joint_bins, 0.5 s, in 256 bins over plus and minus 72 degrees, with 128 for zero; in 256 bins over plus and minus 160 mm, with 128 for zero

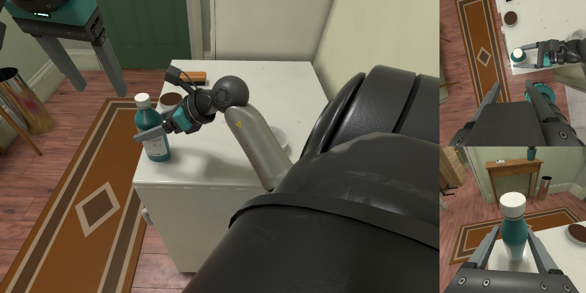R joints -4 18 27 120 -125 76 -26, 428 -275 103, 76 35 -54, 34 -93 -11, 61. L joints 98 -12 -75 71 -96 94 -158, 394 -199 275, 19 -17 -97, -86 -50 -8, 56. Torso joints 286. Camera 57 -63 483, 40 -53 -75, -80 -60 0

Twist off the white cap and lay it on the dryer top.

127 128 127 125 128 124 120 220 128 128 128 128 128 128 128 178 128
